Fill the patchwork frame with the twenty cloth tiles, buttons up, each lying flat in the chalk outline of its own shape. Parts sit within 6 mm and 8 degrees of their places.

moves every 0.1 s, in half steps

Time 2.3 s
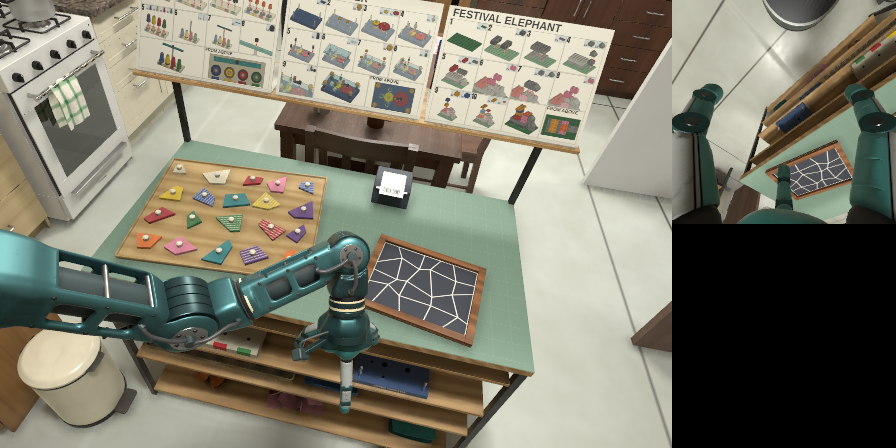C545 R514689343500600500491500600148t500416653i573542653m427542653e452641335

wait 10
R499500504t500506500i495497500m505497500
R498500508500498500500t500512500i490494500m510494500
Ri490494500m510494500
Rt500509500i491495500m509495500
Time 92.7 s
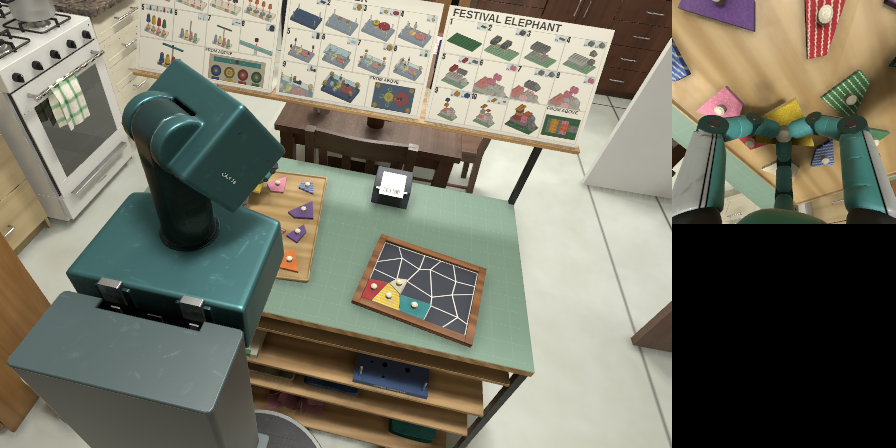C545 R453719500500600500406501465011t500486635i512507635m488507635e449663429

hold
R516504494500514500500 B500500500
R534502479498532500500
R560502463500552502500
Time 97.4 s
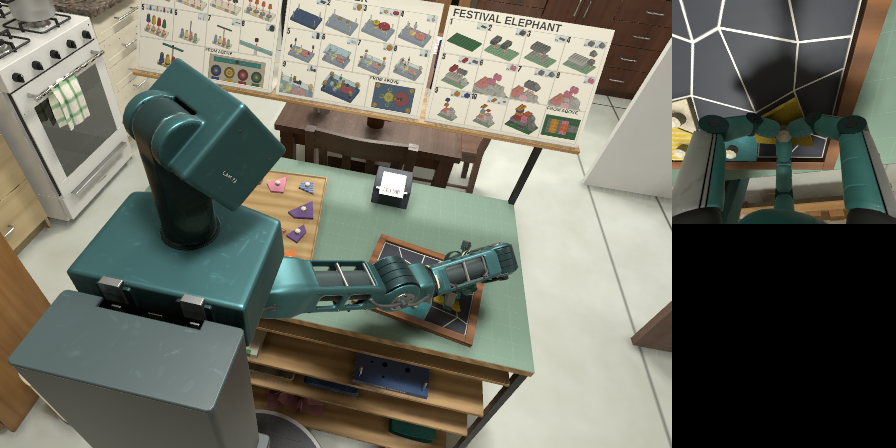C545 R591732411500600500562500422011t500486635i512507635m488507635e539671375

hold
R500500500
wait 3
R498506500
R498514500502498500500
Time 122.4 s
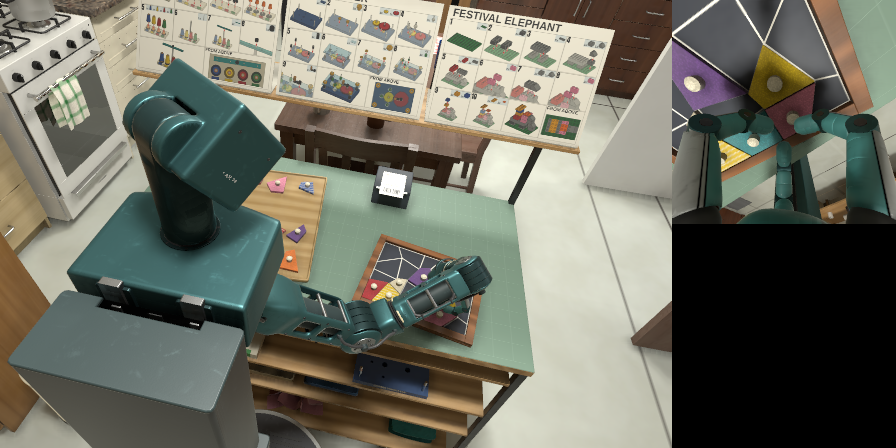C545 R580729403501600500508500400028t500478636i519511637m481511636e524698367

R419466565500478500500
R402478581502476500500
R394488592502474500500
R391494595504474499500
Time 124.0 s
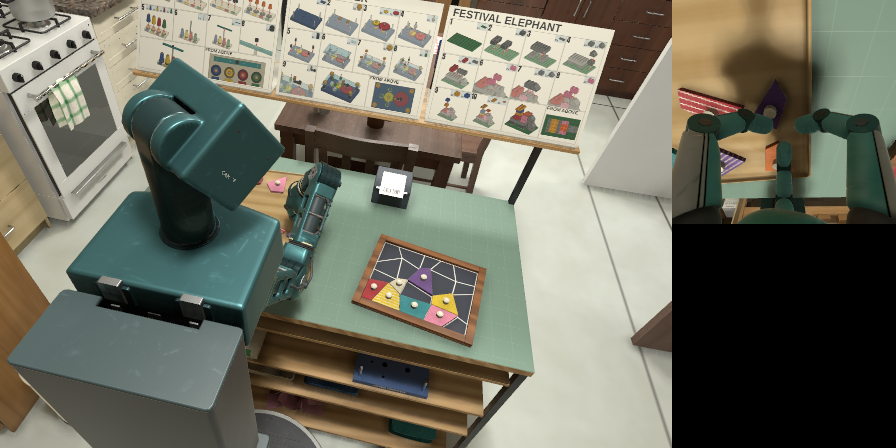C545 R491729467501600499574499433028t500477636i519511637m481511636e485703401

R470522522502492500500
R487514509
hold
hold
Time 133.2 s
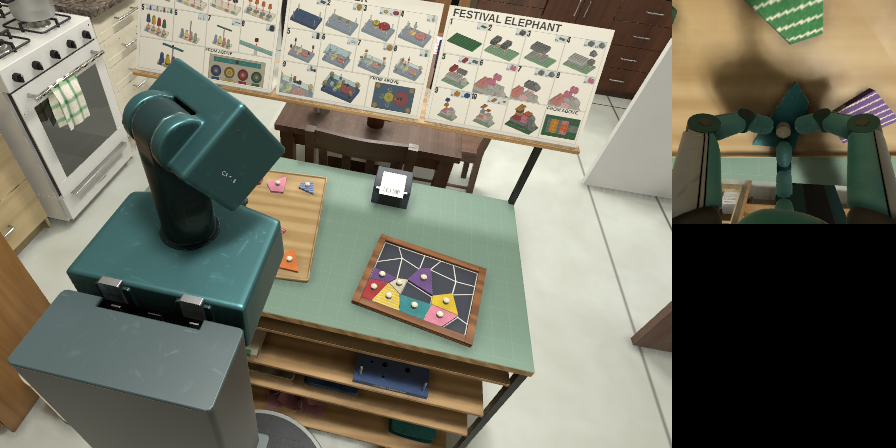C545 R435736447500600499580500440029t500478636i520511636m480511636e458717383

R500510500t500506500i496498500m504497500
R500504500
Rt500504500i496498500m504497500
Rt500503500i496498500m504497500
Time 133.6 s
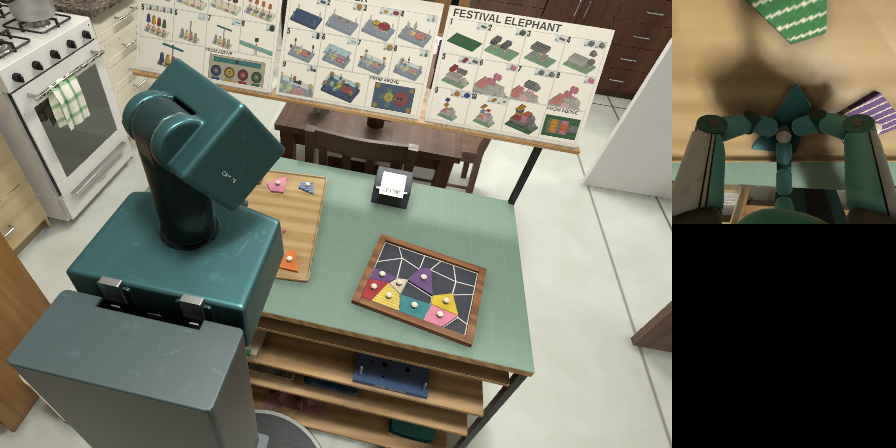C545 R435737447500600500580500440019t500483636i516509636m484509636e458717383

Rt500503500i496498500m504498500
Rt500504500i496498500m500500499
Rt500499500i496498500m499500500
Rt500502498i497498498m504498497
Rt500507494i491495492m512493492
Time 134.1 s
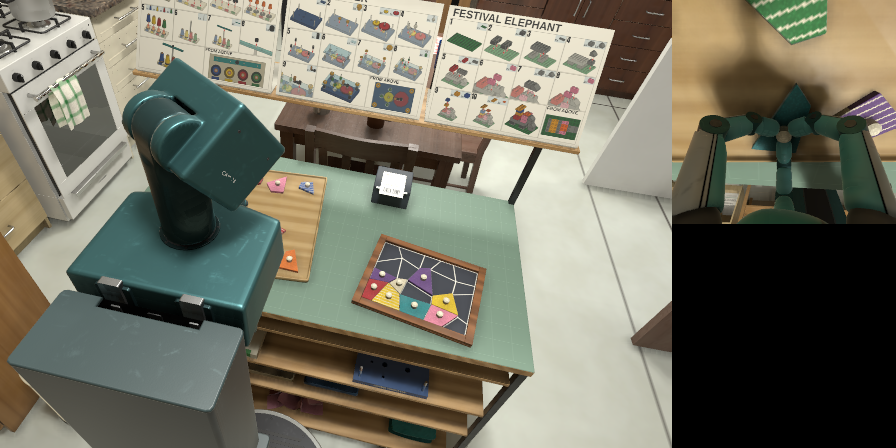C545 R435737447500600500580500440015t500485637i512507637m485509637e458717383

R500498500t500511493i488493490m516491489
R500480500m514492490
R506462499502498500500m513492491
R531454499502482500500t500508495
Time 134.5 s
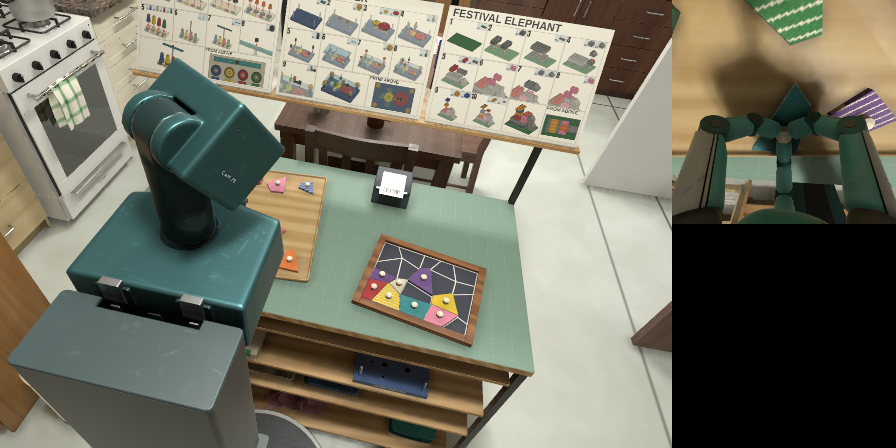C545 R435735447500600500580500440011t500487635i512507635m487508636e458716384

R561454502506464501500
R586452529519454507500t500509494i487493490m514492490
R596452556532454512500t500510493i486492489m516491488
R599456575538458511500t500512492i484491487m517490486
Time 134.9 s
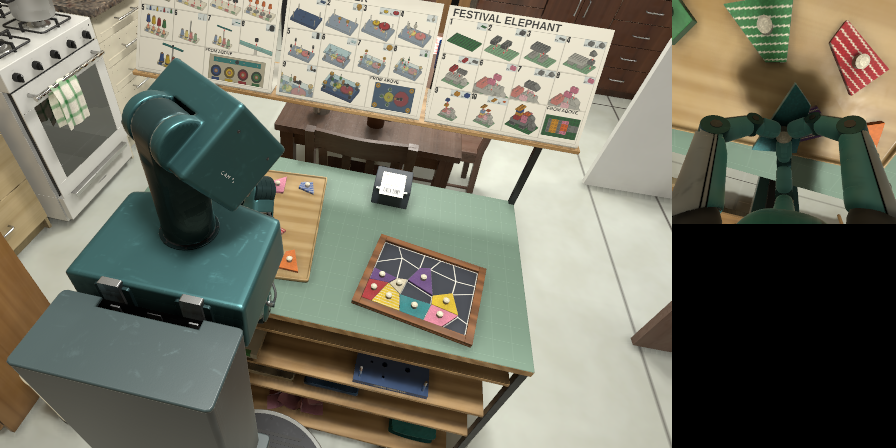C545 R450724452494599513594510466011t500487635i512507635m487508636e467713391

R599464584538464505500t500512491i483491486m518489485
R601476586533472498500t500511492i485492487m516490487
R603488585529478489500t500509494i487493490m515491489
R608496580527482480500m514492490
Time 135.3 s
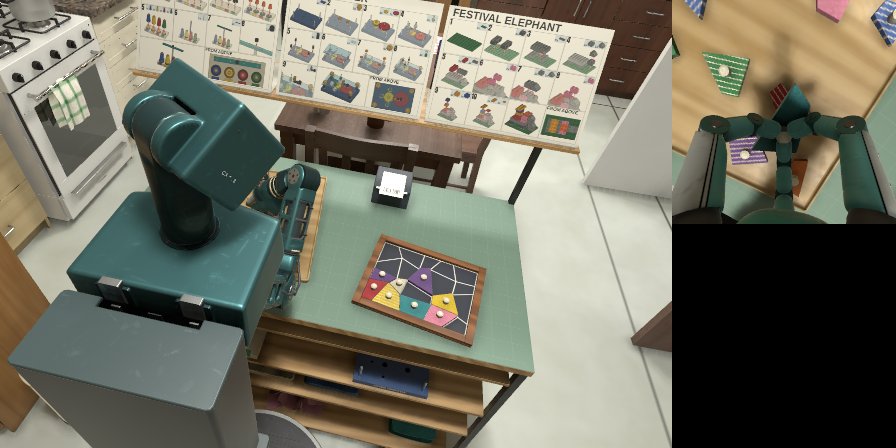C545 R468719468488594532598516489011t500487635i511507635m487508636e479707398

R612500574525482473500t500510493i486492488m516491488
R616504567520482468500t500511492i484491487m517490486
R619508562517482463500t500512491i483491485m518489485
R623508552515478456500i483491486
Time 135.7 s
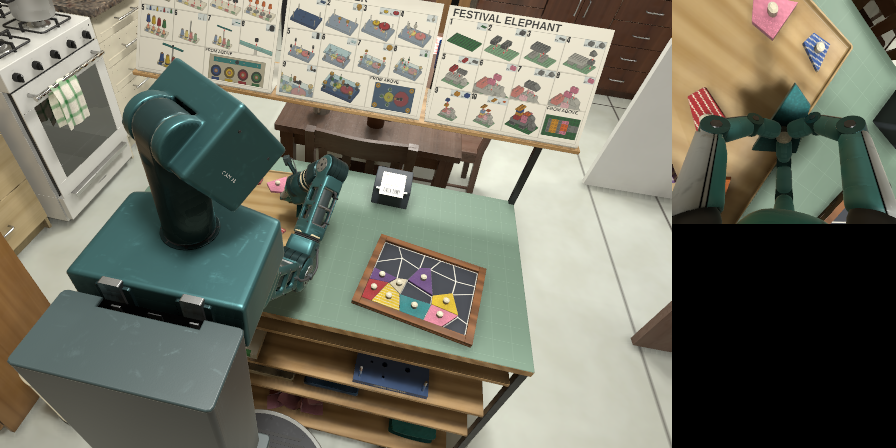C545 R492719483500589546600498503011t500487635i511507635m487508636e488698405

R626508543510474451500
R630506531504466448500
R631504519497460444500
R631502501489452442500
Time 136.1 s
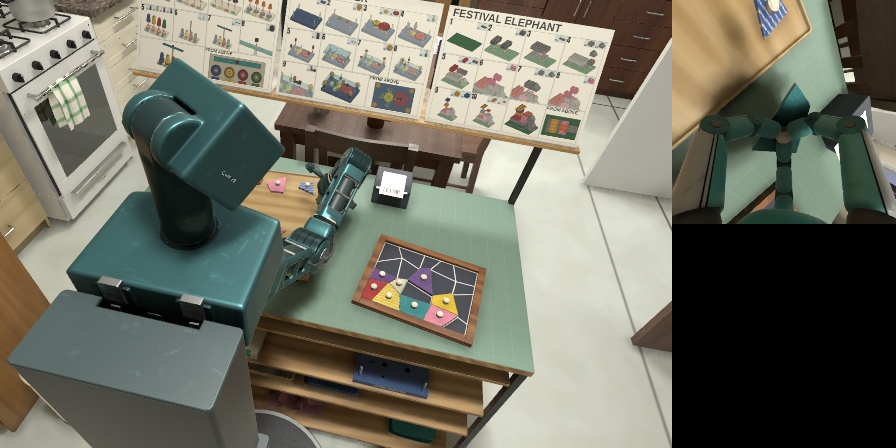C545 R522720492520582553588461527011t500487635i511507635m487508636e497688411

R627502483481444442500
R620502465474438446500
R611500449467436451500
R602500434462434454500
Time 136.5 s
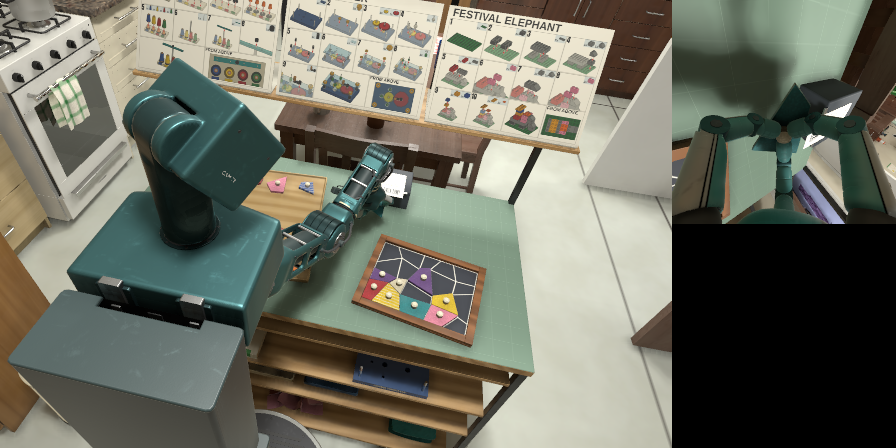C545 R547721486528582551550443565011t500487635i511507635m487508636e505677413

R594500424461434458500
R587502412458436461500
R579502404457436465500
R567502393456440471500
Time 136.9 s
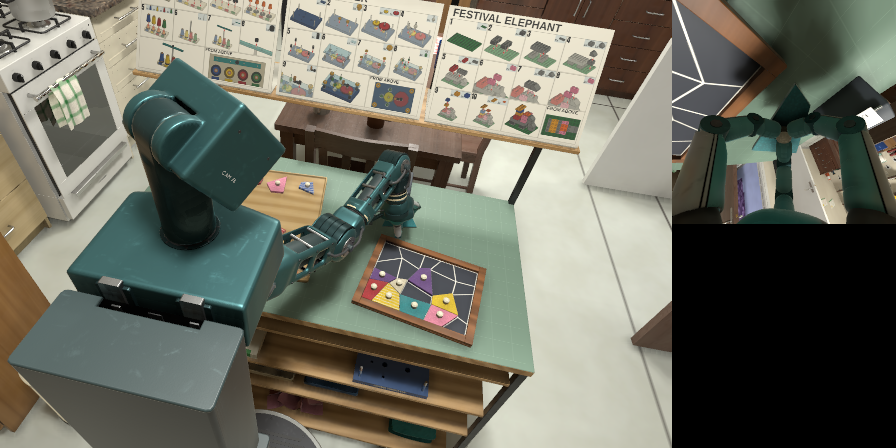C545 R565721468528587541498458591011t500487635i511507635m487508636e510678409

R557502382454444479500
R543504373452450486500
R532506368451454497500
R522510367454456510500
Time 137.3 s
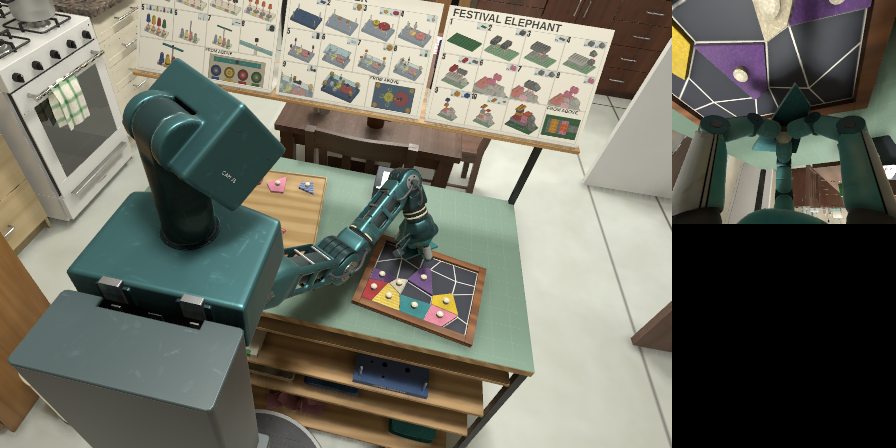C545 R575722443524595521461489591011t500487635i511507635m487508636e512687401

R521512369458454519500
R541516380467444525500
R568518397474434524500
R590522427484430517500
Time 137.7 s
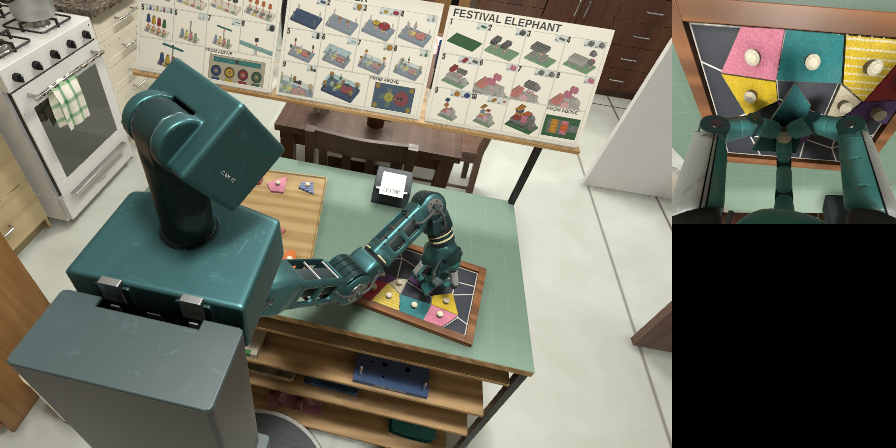C545 R583725418503600503429500570011t500487635i511507635m487508636e519690390

R600522454492432506500
R589520474498444500500
R569516486500458498500
R540518495501476496500
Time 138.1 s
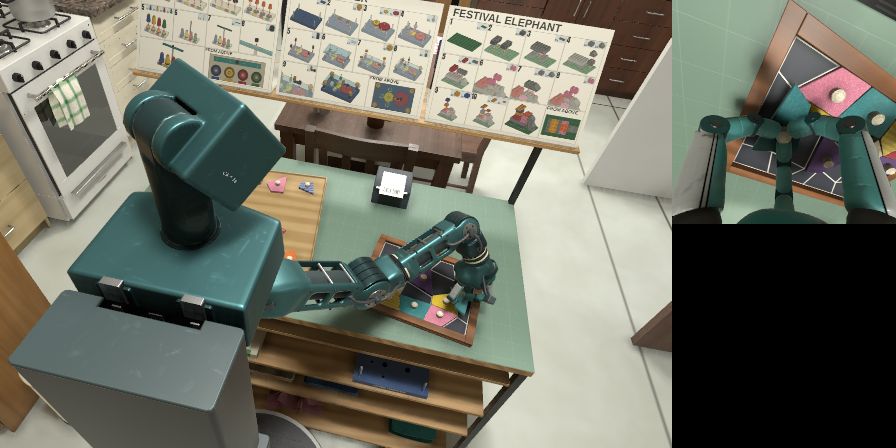C545 R600730410499600499407499537011t500487635i511507635m487508636e528683385

R516518500501490496500
R501514504
Rt500508495i487493489m514491489
Rt500507496i488494491m513492491
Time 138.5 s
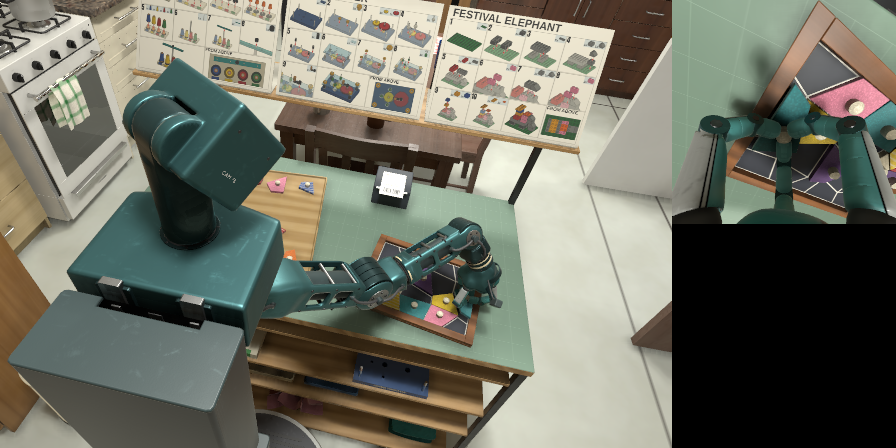C545 R603733410500600500405500532011t500487635i511507635m487508636e528683384

Rm513491491
R500500500i488494490m513491490
hold
hold
R500506498500502502500
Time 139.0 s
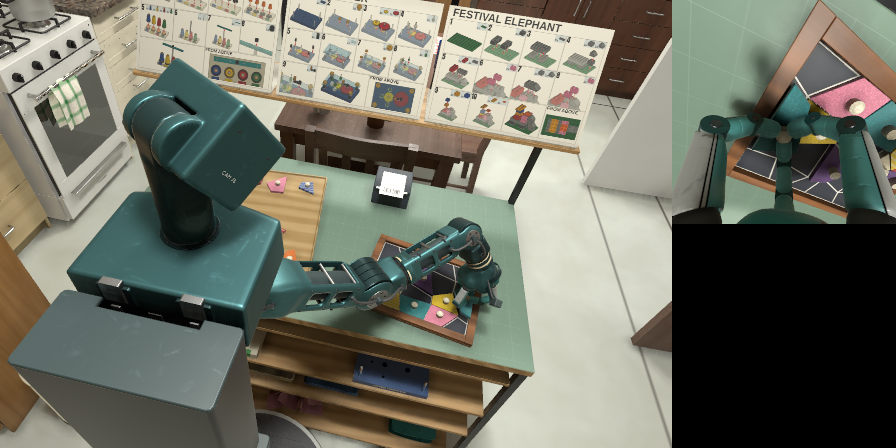C545 R603733410500600500405500533011t500487635i511507635m487508636e528683384

R500512498
R502514499
R500516500502502500500
R500514500
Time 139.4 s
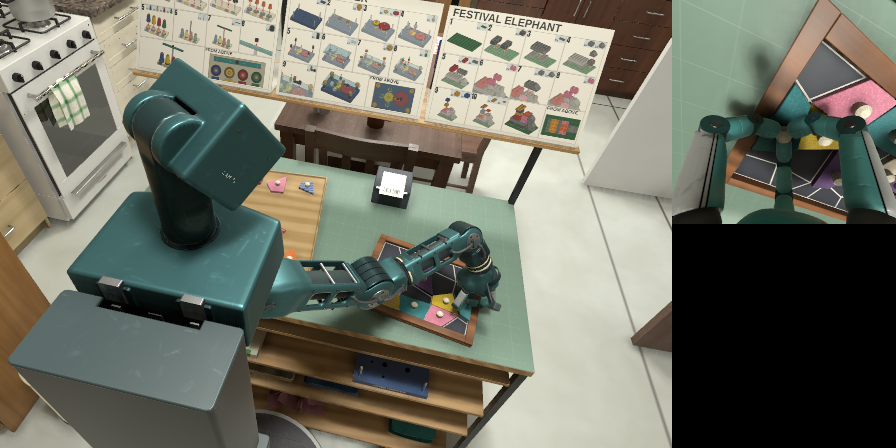C545 R603736410499600500406499534011t500487635i511507635m487508636e529682384

R500512500t500506497i490495493m510493493
R500508500t500502499i496498498m504497498
Rt500499500i501500500m500500501
Rt500499500m499501500
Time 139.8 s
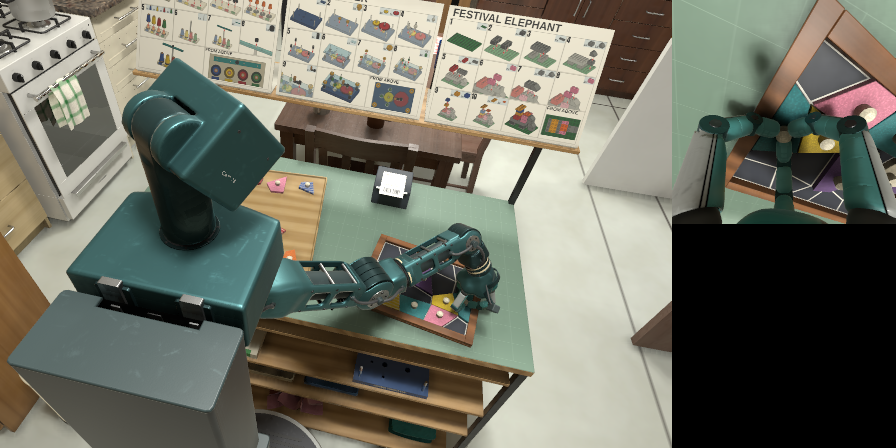C545 R603737410499600500406499534013t500486636i512507636m486508636e529683384

Rt500498500i502501500m499501500
Rt500498499i502501499m498501499
Rt500496499i503502499m497502499
Rm497502500
Rt500497500
Rt500498501
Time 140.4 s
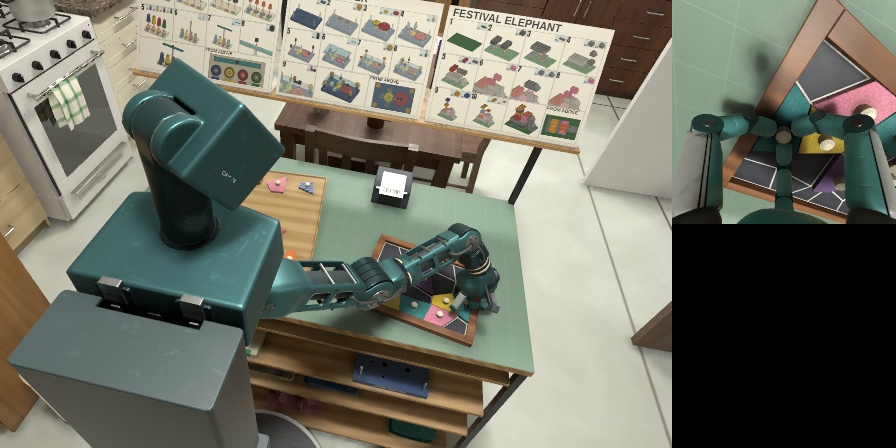C545 R603737410499600500406499534021t500482635i516509635m483510636e529683384

R500498500t500498501
R500486500
R498472501t500501502i499499502m502499501
R487462511500494500500t500501500i499500500m501499499
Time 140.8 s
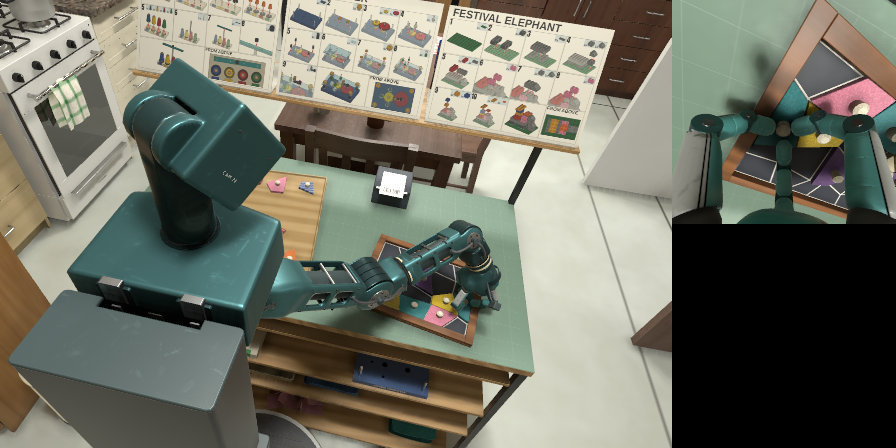C545 R603734410499600500406499534023t500480636i516509635m482510636e529683384

R469460525500488500500t500505498i494497497m506496496
R446464547500480500500t500501500i499500500m501500500
R425470564500474500500t500503499i495497498m505497498
R409478577498468500500t500500502i502501503m499501503
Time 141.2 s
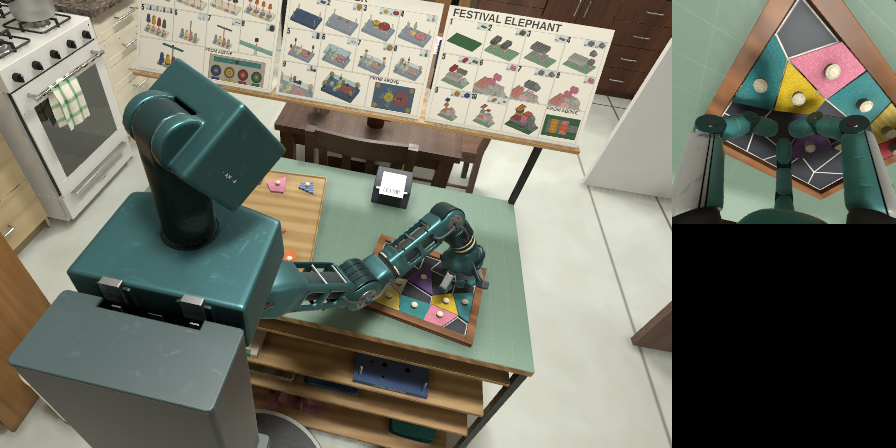C545 R590726420500600500402500519014t500483635i512507635m487508635e523688387

R402484583500464500500t500501500i498499500m502499500
R399492587500462502500t500499501i503501502m498501502
R399498587500462502500
R396500588500462502500
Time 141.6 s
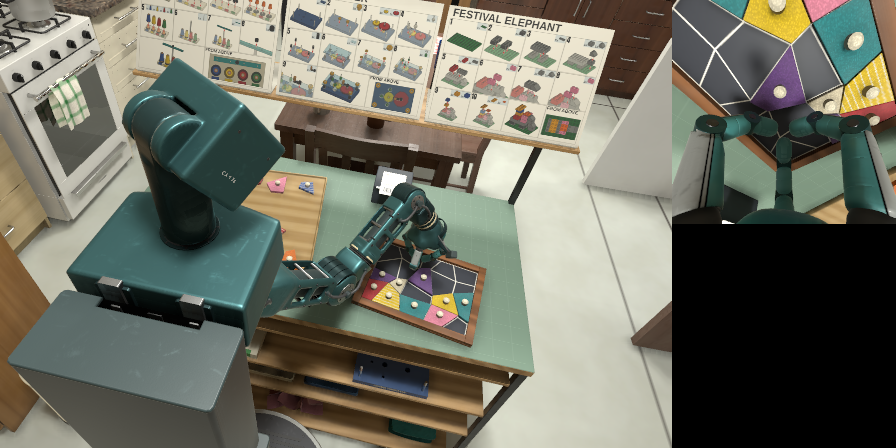C545 R570725438500600500400500492016t500483636i514508636m486508636e511695394

R396500588500462500500
R396500588500462500500
R396500588501462502500
R399500587501462502500
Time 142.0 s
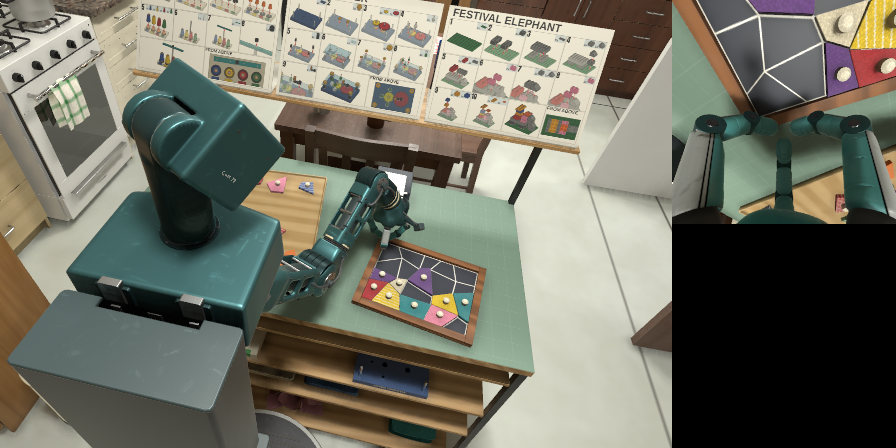C545 R548725456500600500406500465017t500483636i514508636m485508636e500697400

R399500587502462500500
R399500587500462500500
R396500588500462502500
R396498588500462500500
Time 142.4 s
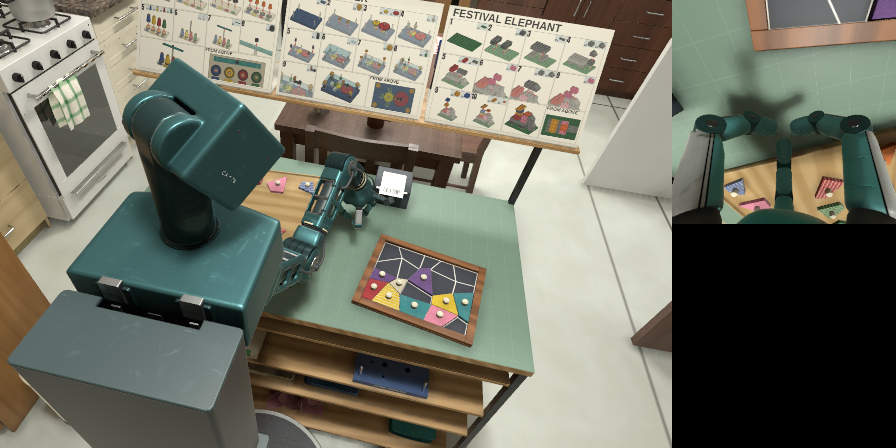C545 R527725474500600499419500441017t500483636i515508636m485508636e491695408

R397498586502464500500
R399500587502464500500
R399502587502462500500
R397506586502462500500
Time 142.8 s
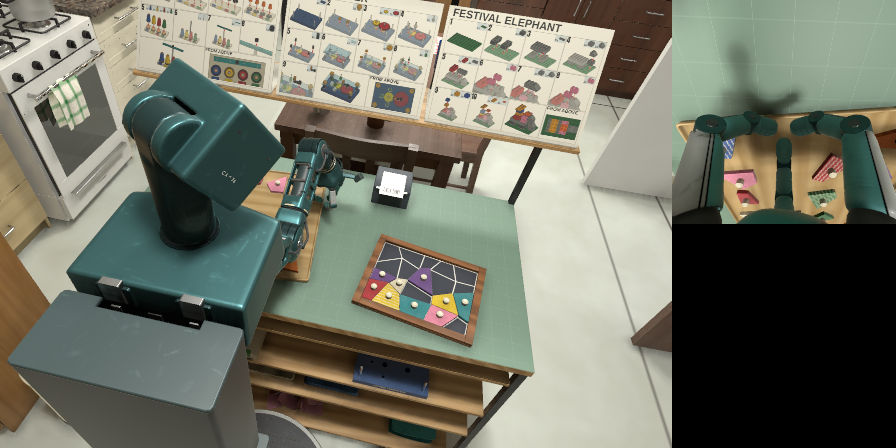C545 R506725492500600500438500422017t500483636i515508636m485508636e481688416

R399510585502464500500
R412514575502468500500
R430514561502474500500
R453512542502482500500
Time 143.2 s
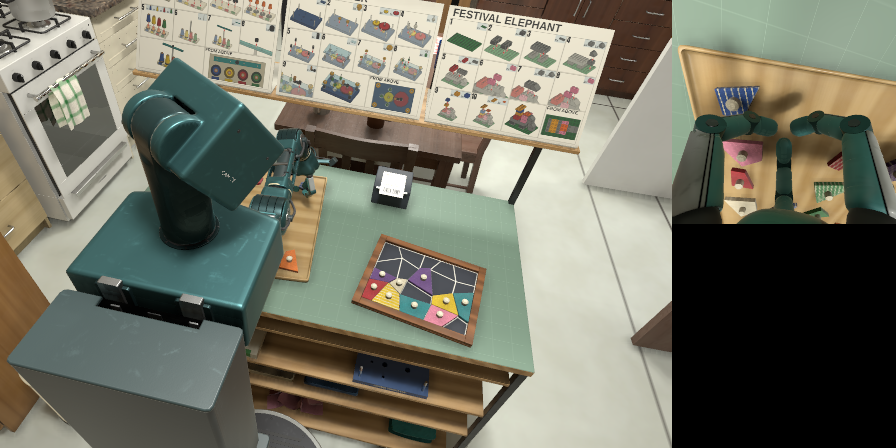C545 R489728507500600499456500410017t500483636i515508636m485508636e474677425

R473508526502488500500
R489506512
R497502505
hold
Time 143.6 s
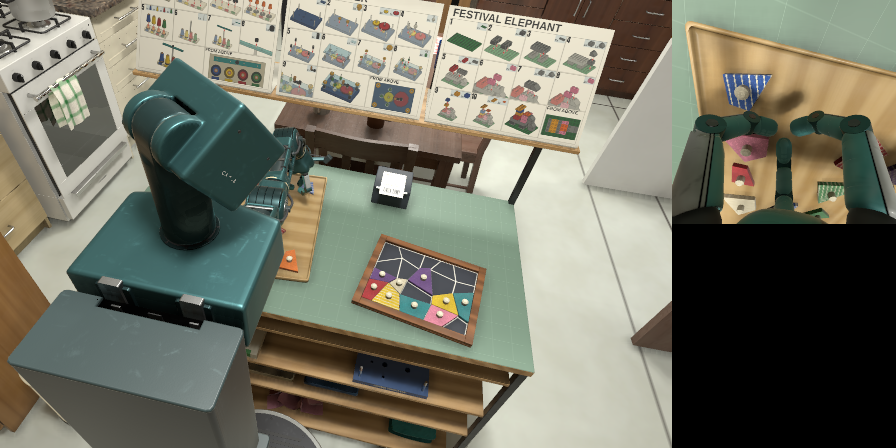C545 R486729509500600500459500409017t500483636i515508636m485508636e472672427

hold
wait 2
R521500513512508493500t500501499i499499499m501499499
R540498528525518483500t500503498i496497497m504498497
R558496543539522474500t500501499i499499499m501499499
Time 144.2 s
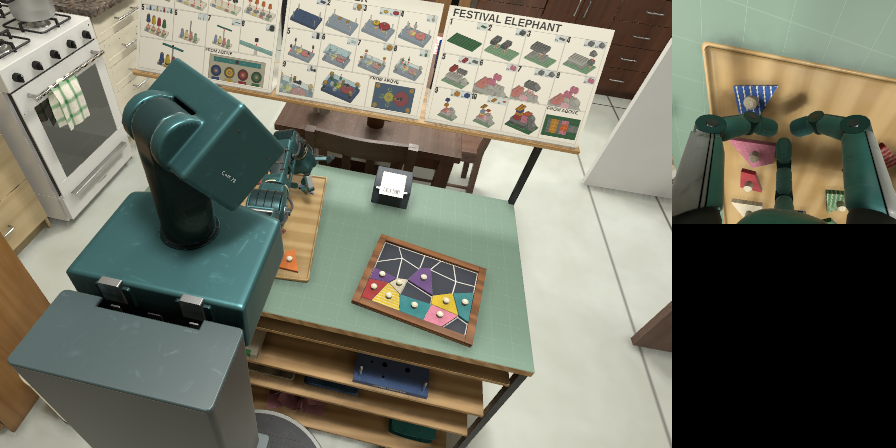C545 R490729512506600508454510412015t500484635i514508636m486508636e472674426

R559490553553518468500t500503499i496498498m504498498
R546488556562506466500t500505498i494497497m506497497
R525484558566492466500i493496496m507496496
R501496546554482474500t500499502i502501502m498501502
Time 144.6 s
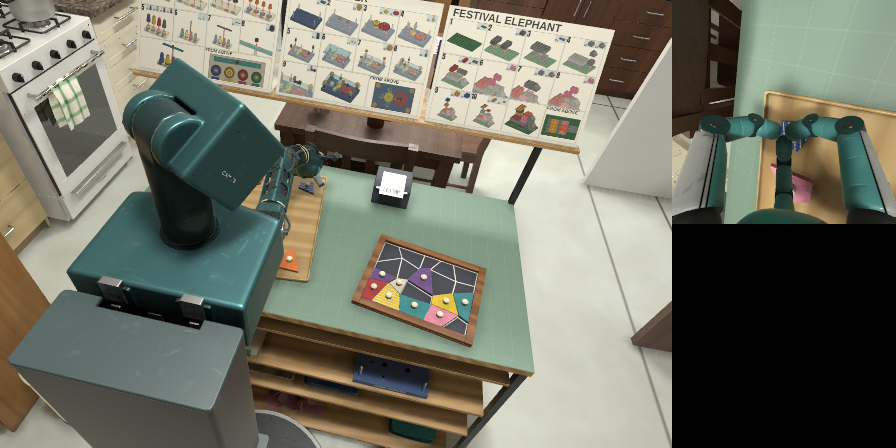C545 R501726524528585545456553427004t500489633i508505633m492505632e471686420

R483512529537480482500i505503504m495503504
R480518514521484489500
R484518506510488494500
R493520504505494497500
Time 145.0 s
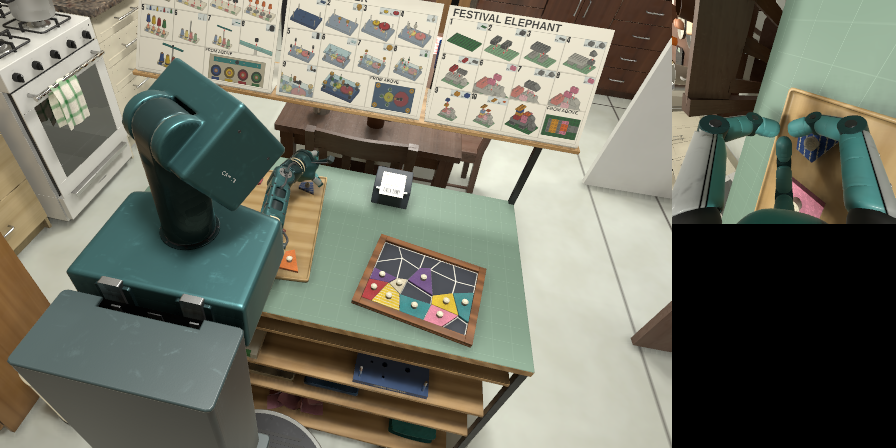C545 R498728529529573562469568434012t500486636i512507636m487507636e470691416

R499524504
R500526500
R499524498
R498516491495500503500
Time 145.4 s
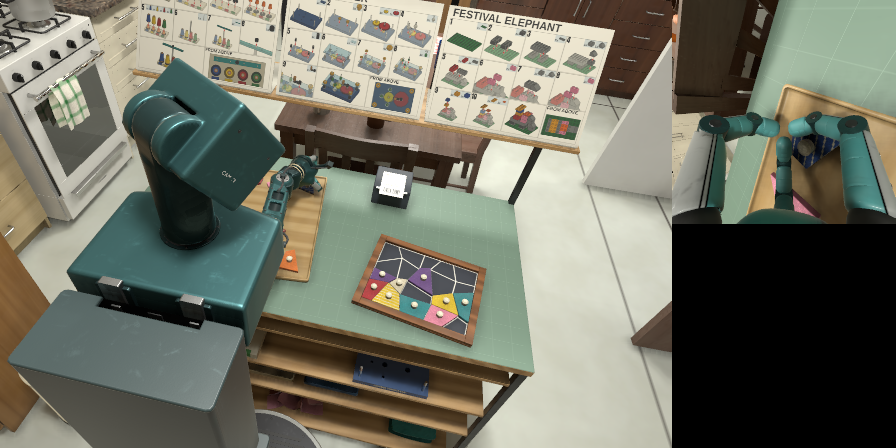C545 R497733529528572563470570435013t500486636i513507636m487508636e470691417

R497506485491500504500
R495502476484502506500
R493502469479500509500
R491504459472500514500
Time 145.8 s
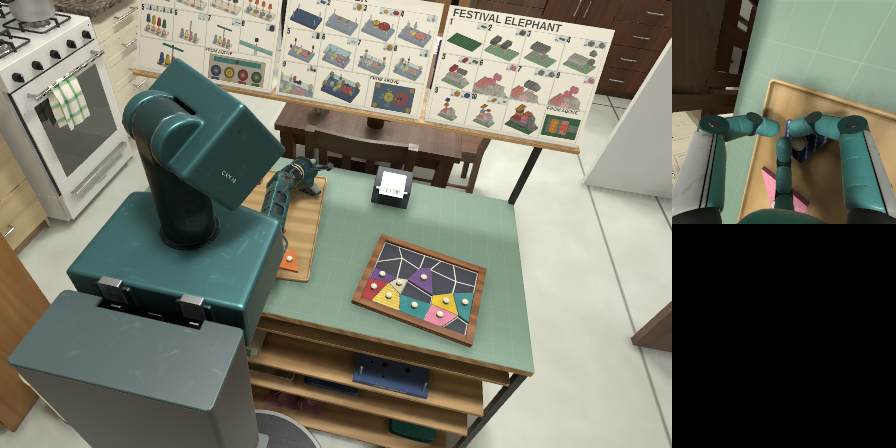C545 R496734525525579556467561428013t500486636i513507636m487508636e470693414

R489508450465500516500
R486506445461498517500
R487506443461498517500
R488504448463498516500
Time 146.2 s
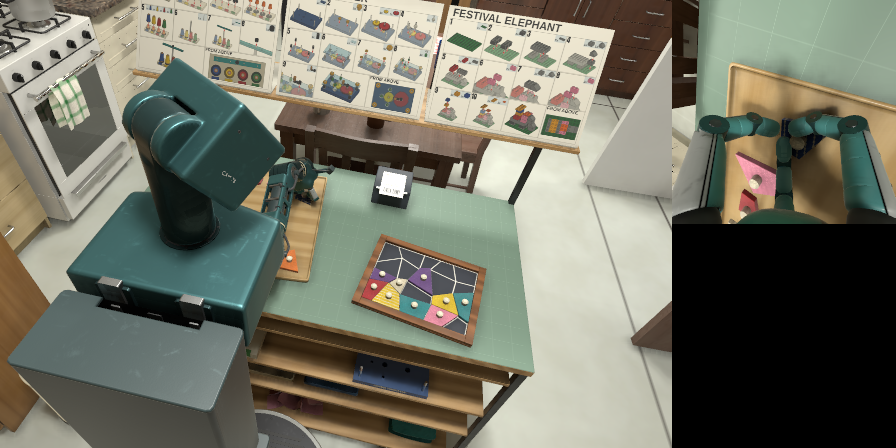C545 R493736513515593534462537416013t500486636i513507637m487508636e471695413

R490500456468500513500
R493500468477500511500
R495498478484500508500t500498500i501501500m499501500
R498494489t500493500i506504500m494503500
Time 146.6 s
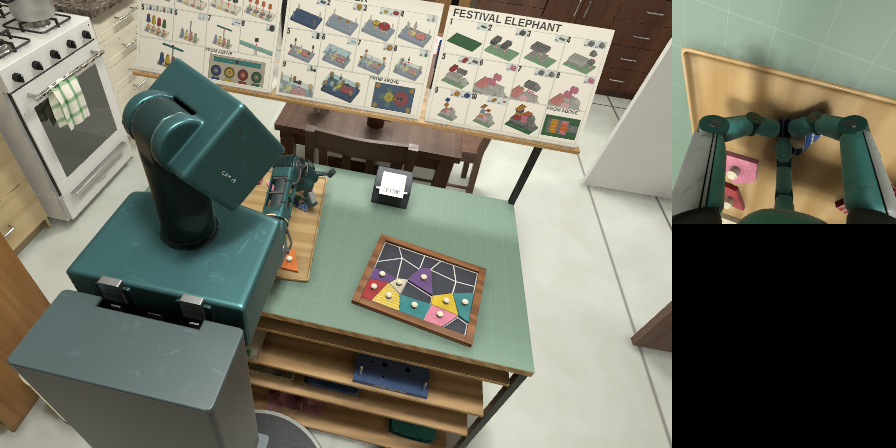C545 R492737506508598519460520411013t500486636i513507637m487508636e472693414

R500484500t500492500i507504500m494504500
R501476502
R500468500
R500462498498502501500
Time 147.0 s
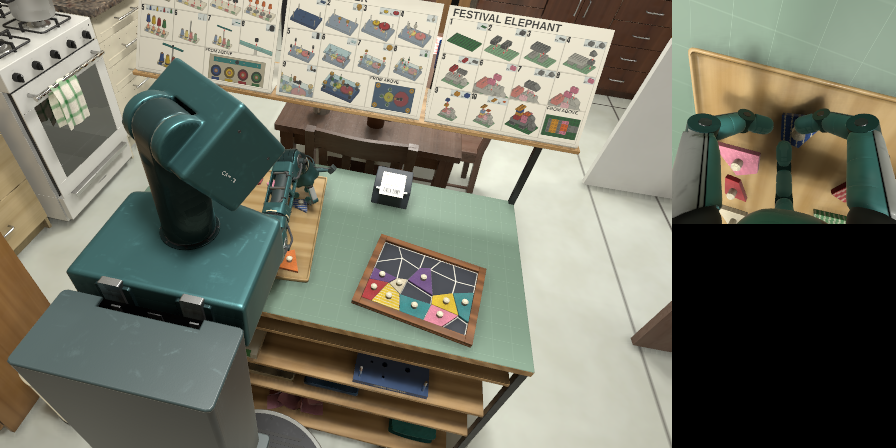C545 R492733505507598516460518410028t500478636i519511637m481511636e473691416

R499456496495504503500
R494462490490514506500
R490476481483524510500
R489502479481528512500
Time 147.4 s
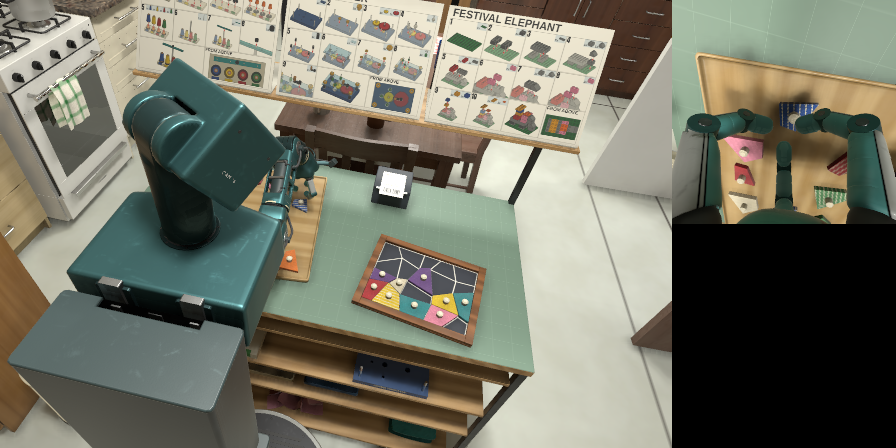C545 R490725503504600509451510414029t500477636i520511637m481511636e472687419

R492524482484524508500
R495536488489516503500
R497530495493508502500
R499518498
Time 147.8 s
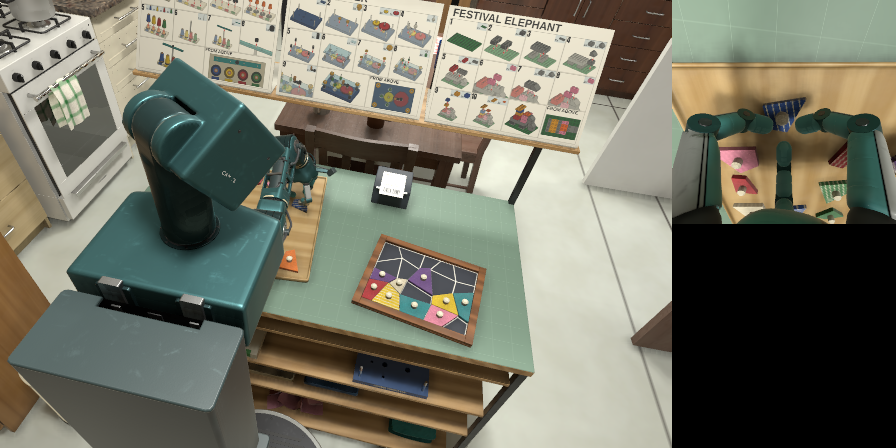C545 R489730500500600500440500420029t500477636i520511637m481511636e472684421

R500508498
hold
hold
hold
R503506503500500498500
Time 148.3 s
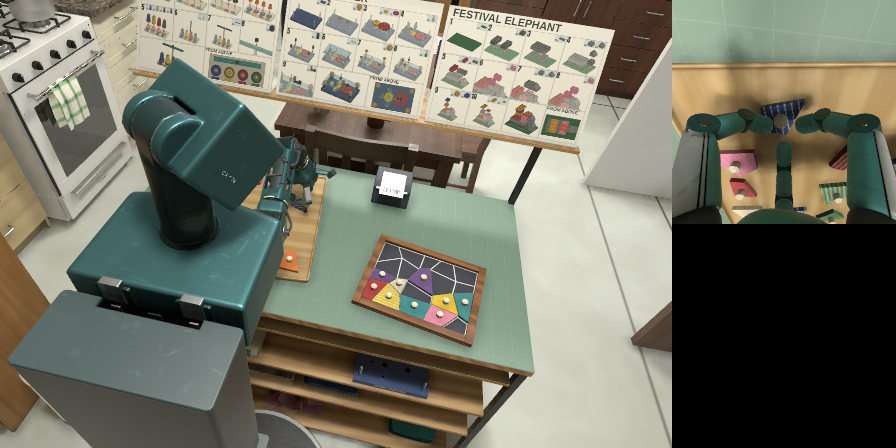C545 R489731500499600500440500420029t500477636i520511637m481511636e472684421

R507512504
R505518503
R504522501
R500522500
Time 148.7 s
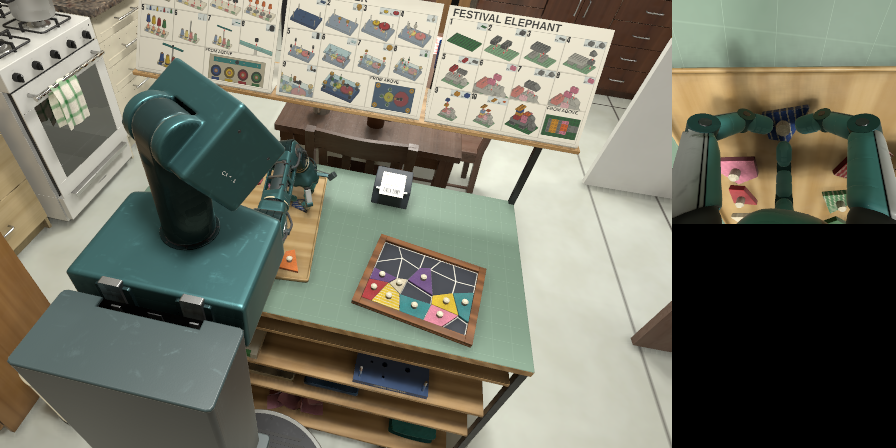C545 R490734500500600500440500420029t500477636i520511637m481511636e472684421

R500520500t500504500i497498500m502499500
Rt500506500i495497500m504498500
hold
Rt500504500i496497500m504498500
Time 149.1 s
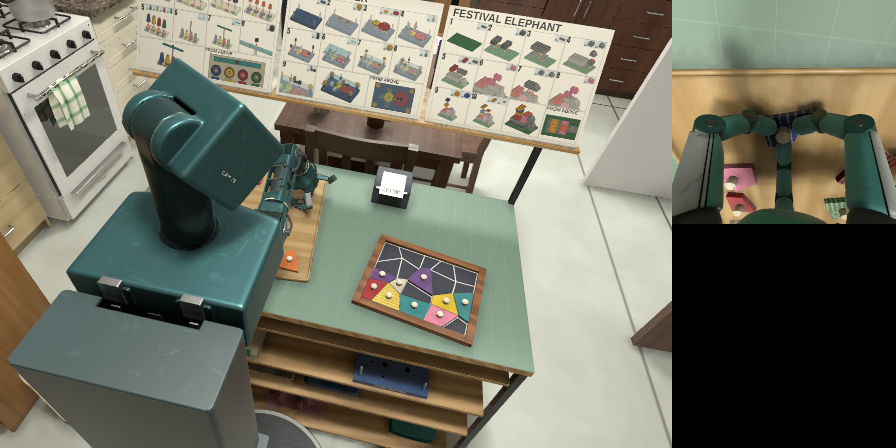C545 R490737500500600500440500420021t500482636i516509637m483510637e472684421

Rt500503500i495497500m504497500
Rt500503500m504497500
Rt500504500i495497500m501500500
Rt500500499i499499499m501499499
